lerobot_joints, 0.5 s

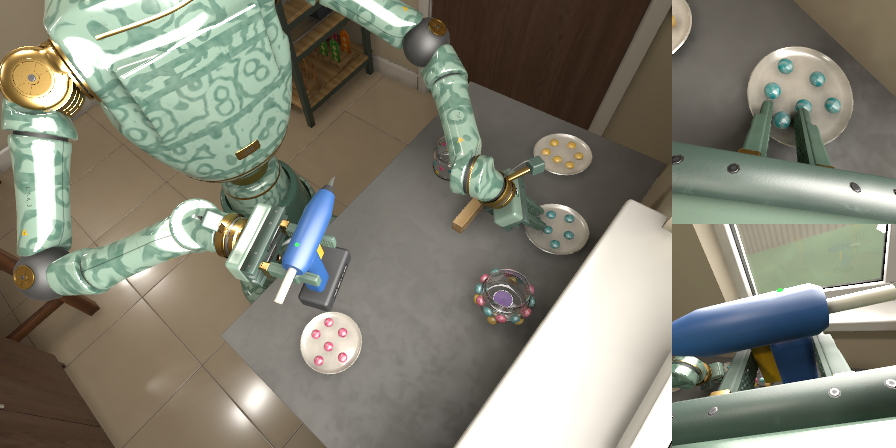R joints 52 39 -62 118 -2 -41 -102, 563 -49 1097, 83 56 0, 56 -83 0, 51. L joints 60 34 -72 65 41 -83 -64, 633 395 821, 46 53 -71, 75 -67 -1, 24. Torso joints 342. Base. Camera 845 -118 1625, -50 19 -84, 57 80 -16
{"right_j1.pos": 52.4, "right_j2.pos": 39.1, "right_j3.pos": -61.7, "right_j4.pos": 118.2, "right_j5.pos": -2.2, "right_j6.pos": -40.6, "right_j7.pos": -101.5, "right_grip.pos": 46, "left_j1.pos": 59.5, "left_j2.pos": 34.3, "left_j3.pos": -71.9, "left_j4.pos": 64.6, "left_j5.pos": 41.0, "left_j6.pos": -82.8, "left_j7.pos": -63.5, "left_grip.pos": 22, "t1.pos": 341.8, "forward.pos": 0.0, "left.pos": 0.0, "turn_left.pos": 0.0}

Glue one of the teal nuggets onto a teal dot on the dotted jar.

{"right_j1.pos": 52.4, "right_j2.pos": 39.1, "right_j3.pos": -61.7, "right_j4.pos": 118.2, "right_j5.pos": -2.2, "right_j6.pos": -40.6, "right_j7.pos": -101.5, "right_grip.pos": 45, "left_j1.pos": 59.5, "left_j2.pos": 34.3, "left_j3.pos": -71.9, "left_j4.pos": 64.8, "left_j5.pos": 41.0, "left_j6.pos": -83.0, "left_j7.pos": -63.4, "left_grip.pos": 14, "t1.pos": 341.9, "forward.pos": 0.1, "left.pos": -0.2, "turn_left.pos": 0.0}
